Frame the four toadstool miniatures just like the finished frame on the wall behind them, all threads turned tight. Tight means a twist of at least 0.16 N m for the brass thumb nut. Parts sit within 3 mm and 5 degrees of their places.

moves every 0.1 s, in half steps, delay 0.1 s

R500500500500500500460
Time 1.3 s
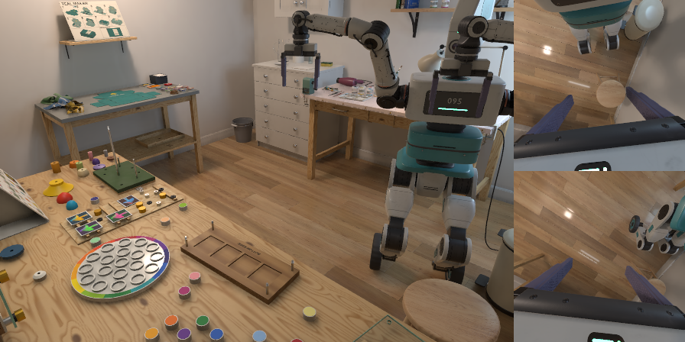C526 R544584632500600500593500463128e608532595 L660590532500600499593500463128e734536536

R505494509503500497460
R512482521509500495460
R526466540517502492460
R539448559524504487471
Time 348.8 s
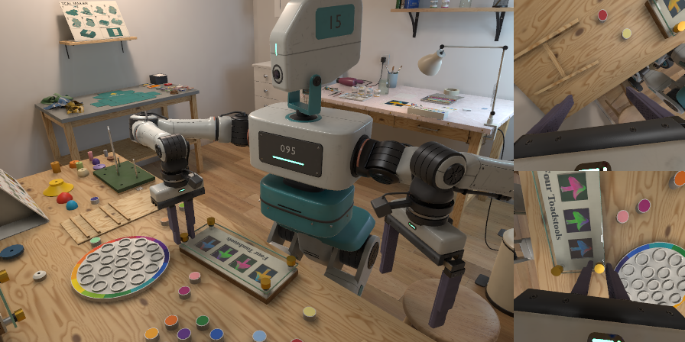C526 R447646447500600500420500440031e410587511 L568627373499600501470499595128e634584398

R503468497500498500500
R519458482500488500500
R539456467500476500503
R557470451500468500500
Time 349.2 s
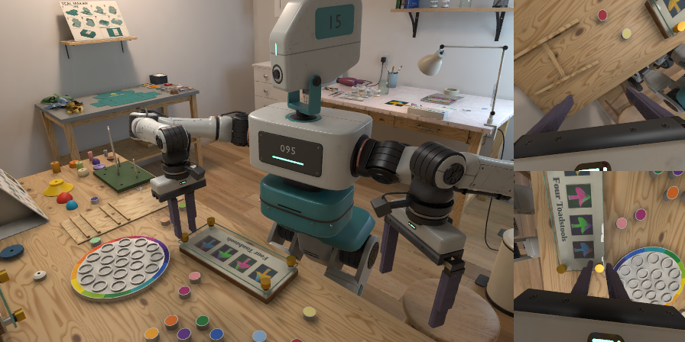C526 R453637441500600500429500430031e412583506 L568627373499600501470499595128e634584398

R569486439500464500500
R574496435500464500500
R575500435500464500500
R575500437498462499500
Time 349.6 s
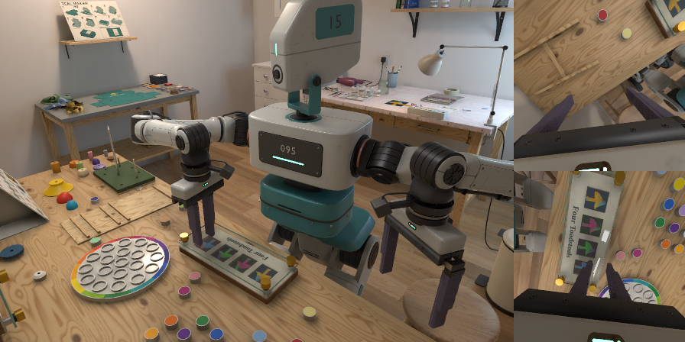C526 R470636427500600501451501413034e422581486 L568627373500600501470499595128e634584398

R575500437498462499500
R575500435498464499500
R574502435498464499500
R573502436498464499500
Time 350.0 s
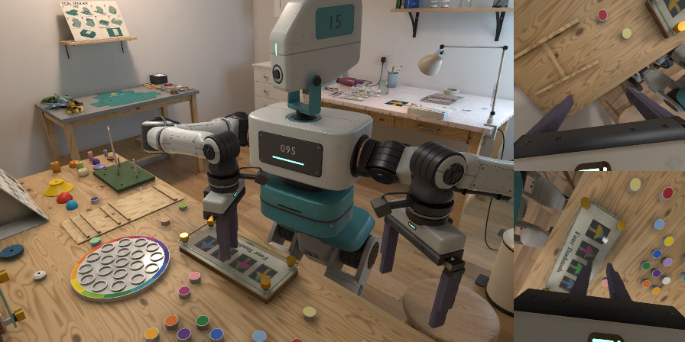C526 R484636415500600501475501403034e436581470 L568627373500600501470499595128e634584398

R572502438498464499500
R565506444497468501500
R552512453497474501500
R533514471498482499500
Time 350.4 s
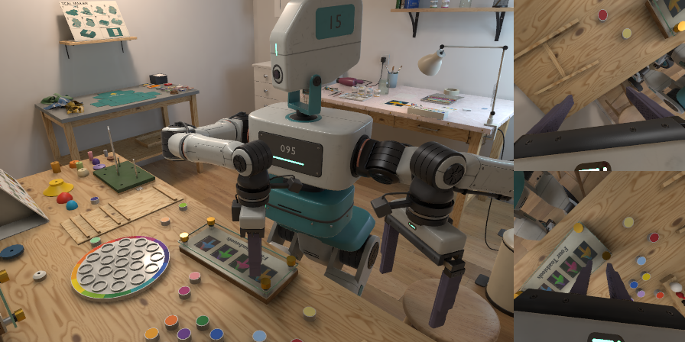C526 R499637403499600500499500400034e451581459 L568627373499600501470499595128e634584398

R516514483498488499500
R506510492
hold
hold
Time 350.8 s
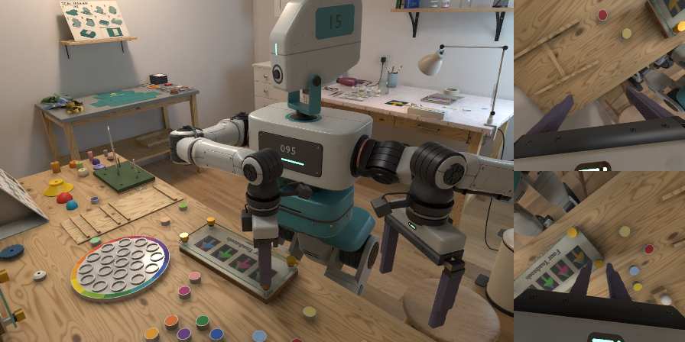C526 R501639400500600500504500400034e454582458 L568627373499600501470499595128e634584398

R500498500500500500500
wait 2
R499508502
R499516502
R500520500
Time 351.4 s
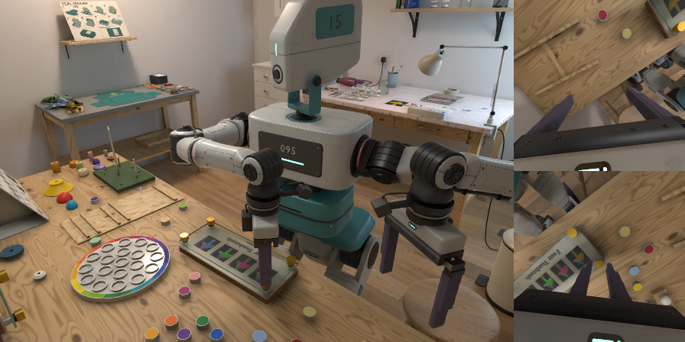C526 R501641401500600500504500400034e453583458 L568627373499600501470499595128e634584398

R500522500
R499520502
R498514499
R498508499
